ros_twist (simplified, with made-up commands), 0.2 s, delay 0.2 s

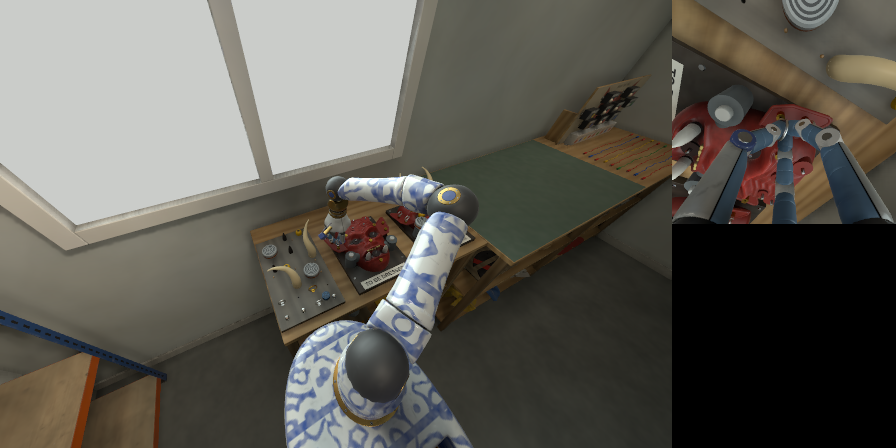R 488 -163 944, 1 0 -100, 100 -5 1, 0, tips 0 -5 147, 7 5 147, -6 5 147. Base. Camera 10 112 1612, 60 -34 -72, -49 -87 0

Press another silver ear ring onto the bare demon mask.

twist: {linear: {x: 0.004, y: -0.012, z: -0.022}, angular: {x: 0.00, y: 0.00, z: 0.00}}
gripper: {position: 0.000}
thumb: {thumb_x: 0.000, thumb_y: 0.000, thumb_z: 0.000}
index: {index_x: 0.000, index_y: 0.000, index_z: 0.000}
middle: {middle_x: 0.000, middle_y: 0.000, middle_z: 0.000}
cmd_vel: {linear: {x: 0.000, y: 0.000}, angular: {z: 0.00}}
